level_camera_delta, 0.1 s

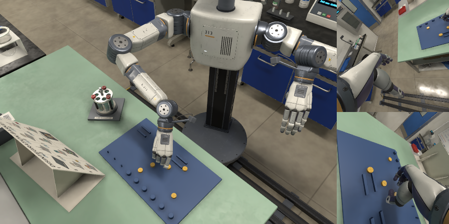R -67 961 605, -17 98 -6, -2 -6 -100, 17, tips 17 24 107, 17 69 108, 6 43 74, -10 40 66, -21 39 60. L 374 750 634, 0 100 0, 37 0 93, 96, tips 15 12 123, 21 -105 124, 4 -107 125, -13 -106 122, -28 -105 102. Base. Camera 1008, -4 74 67, 100 6 0

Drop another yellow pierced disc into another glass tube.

R509518490499501500499t500500500i500499500m500500500r500500499l500500500 L500500501500500500500t500500500m500499500r500501500l500500500 B500500500
